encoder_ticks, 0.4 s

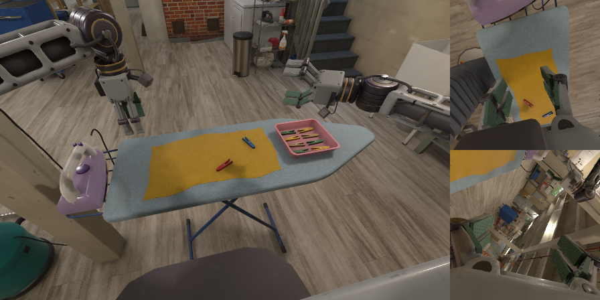R joints 8 88 -12 111 -9 31 -20, 605 -316 1174, 61 78 -10, -26 31 91, 112. L joints 100 36 -89 89 -82 97 -34, 607 137 1109, 1 0 -100, 100 5 1, 69. Torso joints 361. Camera 106 -20 1448, 69 -15 -71, -22 -98 0
2140,3049,1915,3305,1941,2402,1825,112,3187,2460,1037,3062,1110,3146,1662,69,361

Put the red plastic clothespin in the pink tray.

2277,3012,1741,3328,2064,2273,2059,112,3188,2460,1037,3061,1111,3147,1662,69,360
